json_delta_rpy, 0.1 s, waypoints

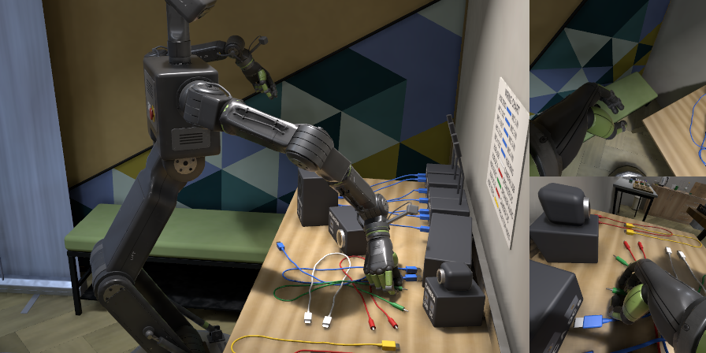R 439 -556 -3, 31 -29 -90, -64 -77 2, 12, tips 18 28 106, 17 66 108, 7 43 74, -10 41 66, -21 39 59. L 421 388 292, 29 -47 -83, -60 -77 22, 20, tips 15 -29 124, 23 -64 126, 7 -64 125, -10 -40 66, -21 -39 60. Base. Camera -277 -1715 794, 28 89 -35, 95 -31 0

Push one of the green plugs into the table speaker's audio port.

{"right": {"position": {"x": -2.7, "y": 0.3, "z": -5.3}, "rotation": {"roll": 0.0, "pitch": 0.0, "yaw": 6.5}, "thumb": {"thumb_x": -0.7, "thumb_y": -0.8, "thumb_z": 0.4}, "index": {"index_x": -0.7, "index_y": 0.2, "index_z": 1.2}, "middle": {"middle_x": 0.0, "middle_y": 0.0, "middle_z": 0.1}, "ring": {"ring_x": 0.0, "ring_y": 0.0, "ring_z": 0.2}, "little": {"little_x": 0.2, "little_y": 0.0, "little_z": 0.0}}, "left": {"rotation": {"roll": 0.1, "pitch": -0.1, "yaw": 0.4}, "thumb": {"thumb_x": -0.1, "thumb_y": 0.1, "thumb_z": 0.5}, "index": {"index_x": -0.1, "index_y": 0.5, "index_z": 0.3}, "middle": {"middle_x": 0.0, "middle_y": -0.1, "middle_z": 0.1}, "ring": {"ring_x": -0.1, "ring_y": -0.1, "ring_z": -1.4}, "little": {"little_x": -0.5, "little_y": 0.0, "little_z": 0.0}}, "base": {"forward": -0.1, "left": -0.3, "turn_left": 0.0}}
